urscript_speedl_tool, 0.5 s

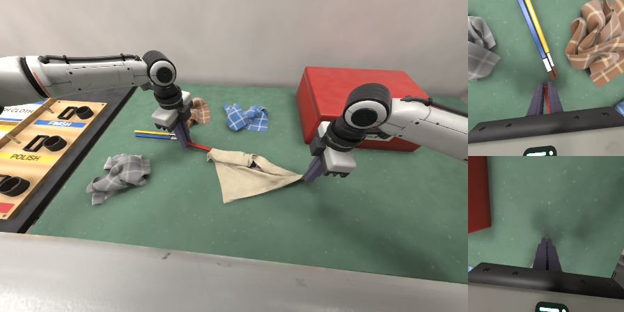R 229 442 239, -1 100 1, -12 1 -99, 2. L -173 449 383, 0 100 0, 35 0 94, 11. Base. Head 6 54. Camera 1268, 0 81 58, 100 0 0

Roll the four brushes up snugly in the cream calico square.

speedl(in_tool([0.023, 0.006, 0.000, 0.00, 0.00, 0.00]), a=5) # right
rq_move(255) # right
speedl(in_tool([0.000, 0.000, 0.000, 0.00, 0.00, 0.00]), a=5) # left
rq_move(240) # left
set_base([0.000, 0.000, 0.000])
set_head([0.00, 0.00])
